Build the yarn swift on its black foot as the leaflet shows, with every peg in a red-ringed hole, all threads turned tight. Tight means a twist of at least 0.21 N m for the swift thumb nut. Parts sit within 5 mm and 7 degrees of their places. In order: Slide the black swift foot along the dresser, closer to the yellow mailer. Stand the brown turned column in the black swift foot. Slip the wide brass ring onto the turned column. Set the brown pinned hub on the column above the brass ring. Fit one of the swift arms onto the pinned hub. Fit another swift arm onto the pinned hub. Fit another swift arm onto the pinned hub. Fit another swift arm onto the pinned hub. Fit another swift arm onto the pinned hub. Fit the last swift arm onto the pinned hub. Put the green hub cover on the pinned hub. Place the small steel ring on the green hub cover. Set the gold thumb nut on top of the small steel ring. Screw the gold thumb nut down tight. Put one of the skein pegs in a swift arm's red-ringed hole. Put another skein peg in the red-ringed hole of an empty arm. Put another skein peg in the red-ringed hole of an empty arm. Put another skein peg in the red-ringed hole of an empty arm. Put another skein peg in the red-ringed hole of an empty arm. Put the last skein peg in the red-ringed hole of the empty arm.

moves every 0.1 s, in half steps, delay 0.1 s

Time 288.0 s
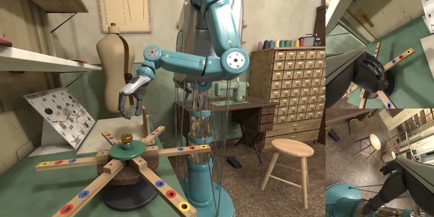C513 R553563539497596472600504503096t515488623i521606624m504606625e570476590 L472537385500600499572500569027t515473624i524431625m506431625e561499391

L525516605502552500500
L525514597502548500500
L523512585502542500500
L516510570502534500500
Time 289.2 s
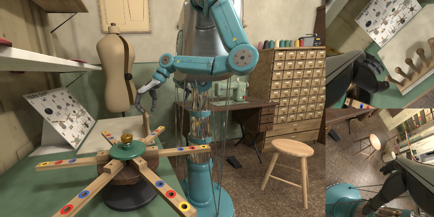C513 R553563539497596472600504503096t515488623i521606624m504606625e570476590 L481542418500600500598500521030t515476624i523431625m506431625e570496389

L498528500
L498552500
L496572500t500497500i500501500m500503500e494504506
L498580500t500495500i500504500m500505500
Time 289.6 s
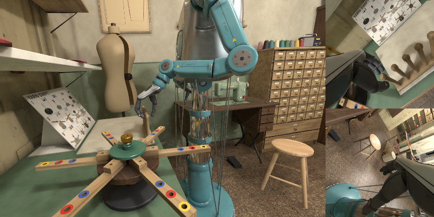C513 R553563539497596472600504503096t515488623i521606624m504606625e570476590 L480550418500600500598500521030t515476624i523431625m506431625e570496390

L500576500t500495500m500505500
L502556500t500495500i500504500m500505500
L500534500i500504500
L500516500500500500500t500499500i500499500m500501500
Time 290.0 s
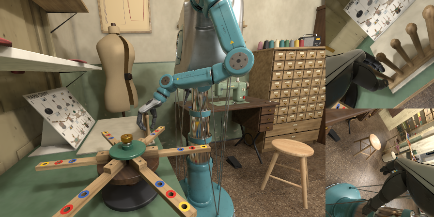C513 R553563539497596472600504503096t515488623i521606624m504606625e570476590 L480564418500600500598500521019t515470624i523435625m506437625e569497393

Lt501495499i500502500m500503499
Lt500499500i500499500m500501500
Lt500496499i500502500m500502499
Lt500500501m500501500
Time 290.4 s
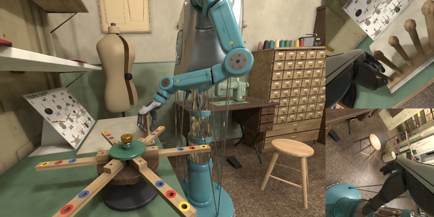C513 R553563539497596472600504503096t515488623i521606624m504606625e570476590 L480565418500600500598500521014t515467624i523436625m506439625e568498393

Lt500497500i500504500m500504500
Lt500497500i500504500
Lt500495500i500504500m500504500
Lt500501500i500504500m500499500
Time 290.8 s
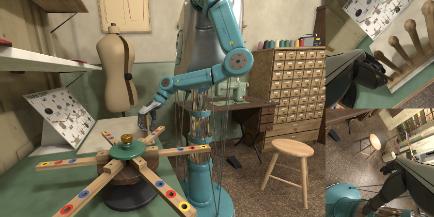C513 R553563539497596472600504503096t515488623i521606624m504606625e570476590 L480565418500600500598500521009t515465624i524440625m506442625e569498393

Li500504500
Lt500495498i500501499m500502499
Lt501489497i499501499m500505498
Lt501492498i500500499m500504499
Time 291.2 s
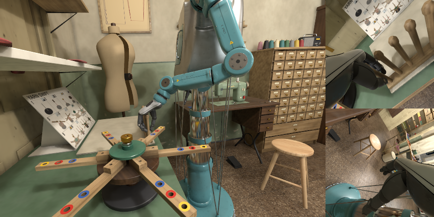C513 R553563539497596472600504503096t515488623i521606624m504606625e570476590 L480565418500600500598500521007t515464624i524441625m506442625e569498393

Li500502499
Lt500494498i499504499m500504498
Lt500493498m500505498
hold
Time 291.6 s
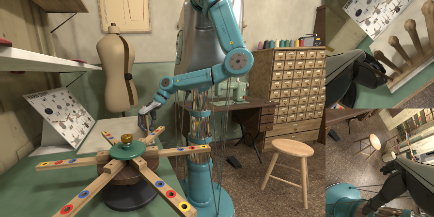C513 R553563539497596472600504503096t515488623i521606624m504606625e570476590 L480565418500600500598500521007t516463624i524441625m507442625e569498393

hold
L500490500
L500478500
L498464498
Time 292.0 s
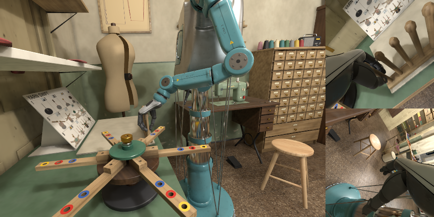C513 R553563539497596472600504503096t515488623i521606624m504606625e570476590 L480564418500600500598500521007t516463624i523441625m507443625e569498393

L496454492
L481446471500498500500
L466444447500496500500
L452448428500494500500
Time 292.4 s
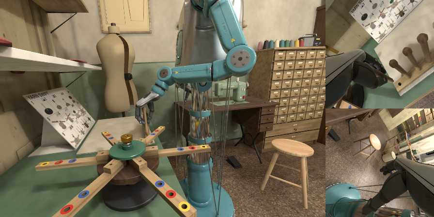C513 R553564539497596472600504503096t515488623i521606624m504606625e570476590 L477554414500600500598500522007t516464624i523441625m507443625e568497390

L445454416500494498500
L441458410500492498500e450482442
L441460410500492500500
L443460408500492502500
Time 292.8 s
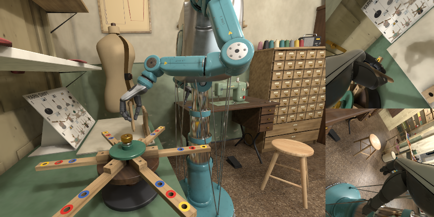C513 R553563539497596472600504503096t515488623i521606624m504606625e570476590 L464543394500600500596500527007t516464624i523441625m507443625e557493376

L447462406500494502500
L453464401500494500500
L459468399500492500500
L465474395500492500500
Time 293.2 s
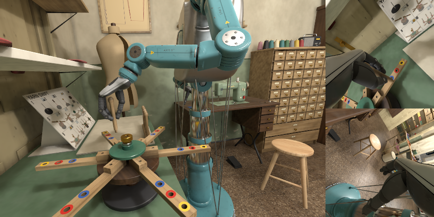C513 R553563539497596472600504503096t515488623i521606624m504606625e570476590 L454535373500600501595500532007t516464624i523441625m507443625e549487367

L473478391500492500500t500491497
L480482389500492502500m499505498
L488488388500492502500t500490497i500504499
L494492386498492500500t500490497
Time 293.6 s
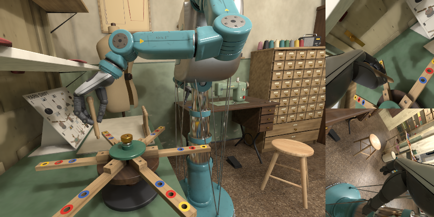C513 R553563539497596472600504503096t515488623i521606624m504606625e570476590 L450532353500600501593500537006t516463624i523441625m506443625e546481361

L500496386498494500500i499505498
L506500388500494502500m500506498
L508502386500492502500
L510502388498492500500
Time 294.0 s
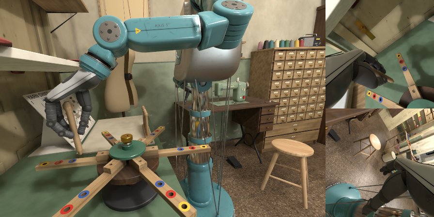C513 R553563539497596472600504503096t515488623i521606624m504606625e570476590 L450531325499600501591500542006t516463624i523441625m506443625e541473354

L511504394498494500500
L507518414498496500500
L506534438498496500500
L503536468
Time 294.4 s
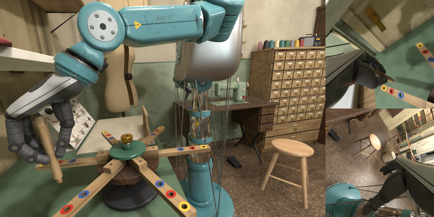C513 R553563539497596472600504503096t515488623i521606624m504606625e570476590 L452535307499600501589500545006t516463624i523441625m506443625e533471354

L502530490
L500518500
L500508502
hold
